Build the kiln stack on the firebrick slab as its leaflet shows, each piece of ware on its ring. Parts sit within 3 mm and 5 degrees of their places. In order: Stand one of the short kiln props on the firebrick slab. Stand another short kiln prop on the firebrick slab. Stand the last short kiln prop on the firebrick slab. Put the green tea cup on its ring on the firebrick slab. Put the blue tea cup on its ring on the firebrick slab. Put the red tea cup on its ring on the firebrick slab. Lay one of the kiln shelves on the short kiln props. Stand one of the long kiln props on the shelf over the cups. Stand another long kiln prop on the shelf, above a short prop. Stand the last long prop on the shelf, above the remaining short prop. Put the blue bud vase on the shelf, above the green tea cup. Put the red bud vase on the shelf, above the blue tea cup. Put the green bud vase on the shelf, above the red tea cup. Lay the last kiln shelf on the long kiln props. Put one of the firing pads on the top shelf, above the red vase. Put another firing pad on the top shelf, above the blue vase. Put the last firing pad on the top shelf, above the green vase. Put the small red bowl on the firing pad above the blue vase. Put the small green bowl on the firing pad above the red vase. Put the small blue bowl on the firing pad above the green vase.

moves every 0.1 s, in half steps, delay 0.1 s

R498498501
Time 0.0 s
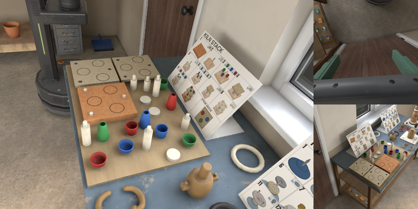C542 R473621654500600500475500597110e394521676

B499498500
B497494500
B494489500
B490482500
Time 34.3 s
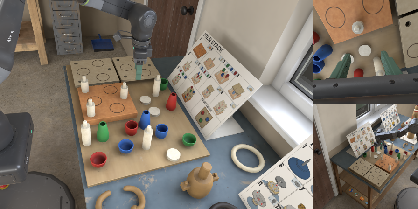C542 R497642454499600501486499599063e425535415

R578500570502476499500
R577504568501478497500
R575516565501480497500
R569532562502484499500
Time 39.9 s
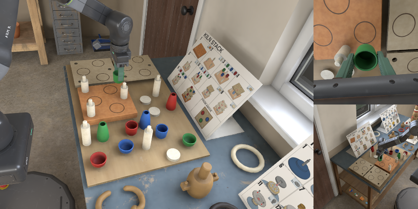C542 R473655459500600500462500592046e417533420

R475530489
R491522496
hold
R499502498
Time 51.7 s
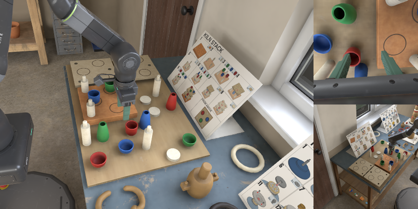C542 R487659410499600501462499592064e427531399

R527522479
R508518490
R501508497
hold
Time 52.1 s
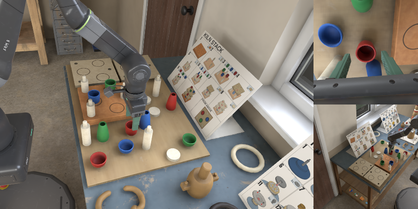C542 R494664404499600500462499592064e435534398

hold
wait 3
R497498502
hold
hold
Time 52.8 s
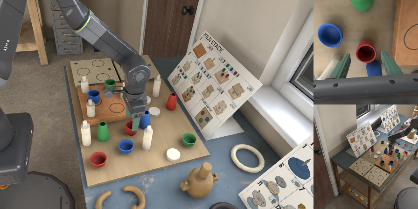C542 R494664404500600500462500592064e435535398

hold
R499508498
R499518498
R500528500
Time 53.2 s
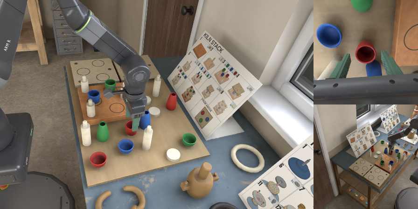C542 R494666404500600500462500592064e435535398

R500532500
R497526499
R497516499
R497506499
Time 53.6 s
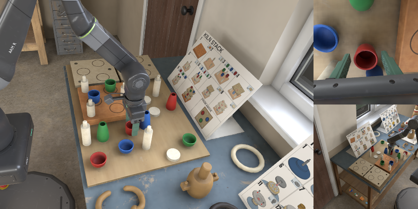C542 R494672404500600500462500592064e439538400

hold
hold
R499498498500500500477
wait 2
R498500501
